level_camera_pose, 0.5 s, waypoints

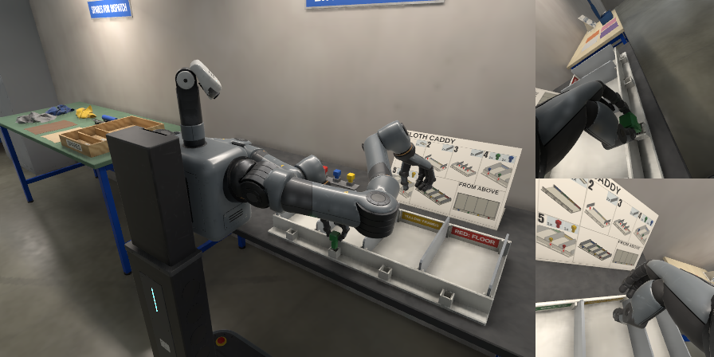R 466 539 1053, 0 100 0, 98 0 22, 30, tips 17 23 124, 26 70 125, 6 70 125, -15 70 121. L 190 634 921, -5 100 -7, -89 -1 45, 12, tips 17 -26 123, 25 -64 125, 6 -45 64, -14 -43 56. Base. Camera 728, -2 43 90, 100 4 0
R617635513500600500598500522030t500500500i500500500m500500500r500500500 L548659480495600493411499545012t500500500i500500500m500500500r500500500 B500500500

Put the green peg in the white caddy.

R617635513500600500598500522031 L548661480495600493411499545000t503483496i499516495
